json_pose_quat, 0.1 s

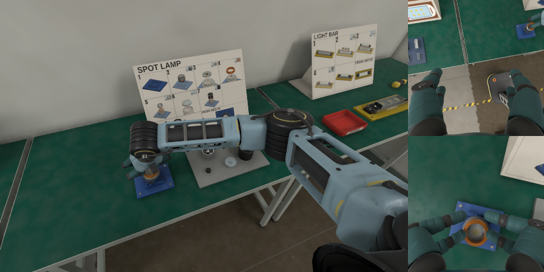R 539 -6 61, 40 9 -91, 21 -98 0, 24, tips 19 -21 108, 19 19 108, -19 23 110, -19 -24 110. L 301 393 321, 40 -12 -91, -23 -97 3, 112, tips 19 66 131, 19 -66 131, -19 -66 131, -19 66 131. Base. Head -23 46. Camera 126 -30 581, 64 -27 -72, -39 -92 0
{"right": {"position": [0.539, -0.006, 0.061], "rotation": [0.024, -0.972, -0.104, -0.211], "gripper": 0.024, "thumb": [0.019, -0.021, 0.108], "index": [0.019, 0.019, 0.108], "middle": [-0.019, 0.023, 0.110], "ring": [-0.019, -0.024, 0.110]}, "left": {"position": [0.301, 0.393, 0.321], "rotation": [0.039, 0.971, -0.108, 0.210], "gripper": 0.112, "thumb": [0.019, 0.066, 0.131], "index": [0.019, -0.066, 0.131], "middle": [-0.019, -0.066, 0.131], "ring": [-0.019, 0.066, 0.131]}, "base": [0.000, 0.000, 0.000], "head": [-0.400, 0.802]}

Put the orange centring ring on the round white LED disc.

{"right": {"position": [0.538, -0.006, 0.060], "index": [0.019, 0.020, 0.108], "middle": [-0.019, 0.018, 0.108], "ring": [-0.019, -0.020, 0.108]}, "left": {"position": [0.302, 0.393, 0.321], "rotation": [0.039, 0.971, -0.109, 0.210]}}
